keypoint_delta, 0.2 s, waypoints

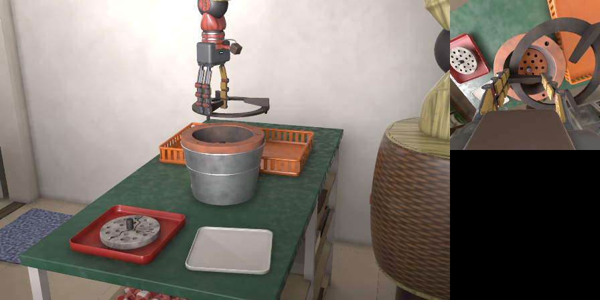R -36 340 1363, -1 100 0, 62 1 79, 73. Base. Camera 611, -1 33 94, 100 2 0

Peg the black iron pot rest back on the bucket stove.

R482497458508501511496498497 B500500500
